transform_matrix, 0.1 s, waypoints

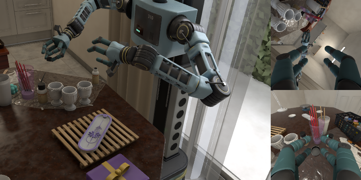R 513 -226 169, 83 39 -41, 41 -91 -3, 22, tips 19 -19 131, 19 19 131, -19 19 131, -19 -20 131. L 454 142 330, 29 -93 -22, 63 1 78, 42, tips 19 29 131, 19 -29 131, -19 -29 131, -19 29 131. Camera 942 1022 786, -52 -67 -52, -82 57 8
right matrix: 0.384 0.410 0.827 0.513 0.143 -0.912 0.386 -0.226 0.912 -0.030 -0.409 0.169; gripper: 0.022; thumb: 0.019 -0.019 0.131; index: 0.019 0.019 0.131; middle: -0.019 0.019 0.131; ring: -0.019 -0.020 0.131
left matrix: 0.724 0.628 0.286 0.454 0.360 0.011 -0.933 0.142 -0.589 0.778 -0.218 0.330; gripper: 0.042; thumb: 0.019 0.029 0.131; index: 0.019 -0.029 0.131; middle: -0.019 -0.029 0.131; ring: -0.019 0.029 0.131

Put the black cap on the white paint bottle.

right matrix: 0.240 0.463 0.854 0.510 0.089 -0.886 0.455 -0.202 0.967 -0.033 -0.253 0.210; middle: -0.019 0.015 0.130; ring: -0.019 -0.016 0.130
left matrix: 0.706 0.646 0.292 0.455 0.357 0.032 -0.933 0.069 -0.612 0.763 -0.208 0.320; index: 0.019 -0.030 0.132; middle: -0.019 -0.030 0.132; ring: -0.019 0.030 0.132
